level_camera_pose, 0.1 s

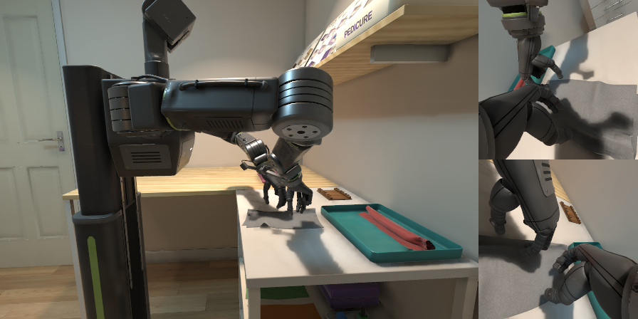R 177 282 709, -5 100 -5, 74 7 67, 35, tips 12 15 105, 20 63 106, 6 63 105, -8 34 55, -18 33 49. L 116 281 783, -6 100 5, -78 -7 62, 34, tips 13 -16 104, 20 -63 105, 6 -63 105, -8 -34 55, -18 -33 50. Base. Camera 328, 0 15 99, 100 2 0
R544570427495600495574507567035t500500500i500500500m500500500r500500500l500500500 L529570446494600505422493562034t500500500i500500500m500500500r500500500l500500500 B500500500

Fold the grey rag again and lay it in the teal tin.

R539571425498600499584503553035t500500499 L534571446498600501412498547034
